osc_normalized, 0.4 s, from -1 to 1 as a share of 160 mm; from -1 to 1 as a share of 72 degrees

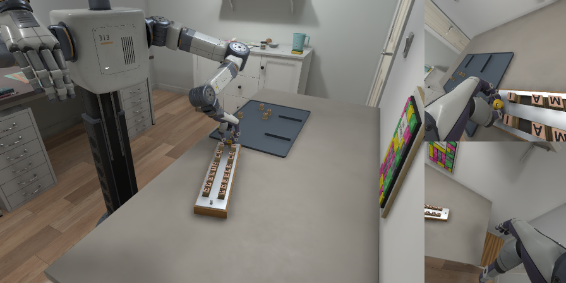R 469 -328 1261, 0 0 -100, 100 0 0, 96, tips 15 -12 123, 21 106 124, 4 106 125, -13 107 122, -28 104 102. L 477 216 913, 0 0 -100, -35 -94 0, 17, tips 16 -31 124, 24 -64 125, 6 -64 125, -10 -41 57, -21 -40 52. Base. Camera 1046 -487 1434, -59 63 -50, 73 69 1

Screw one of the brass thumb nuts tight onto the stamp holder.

[0.000, 0.000, 0.000, 0.000, 0.000, 0.000, -1.00, 0.000, 0.000, 0.000, 0.000, 0.000, 0.000, 0.000, 0.000, 0.000, 0.000, 0.000, 0.000, 0.000, 0.000, 0.000, 0.000, 0.001, 0.000, -0.003, -0.004, -0.237, 0.96, 0.000, 0.000, 0.000, 0.000, 0.000, 0.000, 0.000, 0.000, 0.000, -0.002, -0.008, -0.006, -0.002, -0.004, -0.006, 0.000, 0.000, 0.000]
